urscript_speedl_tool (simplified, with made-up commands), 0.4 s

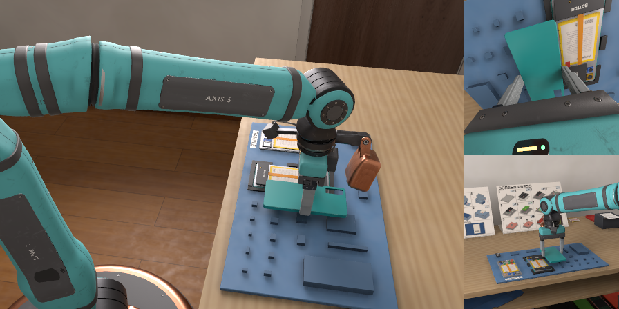R 161 620 629, 0 100 -1, 15 1 99, 77. Camera 666, 1 64 77, 100 -2 0

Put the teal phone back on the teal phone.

speedl(in_tool([0.048, 0.134, 0.014, 0.00, 0.00, 0.00]), a=5)
rq_move(82)
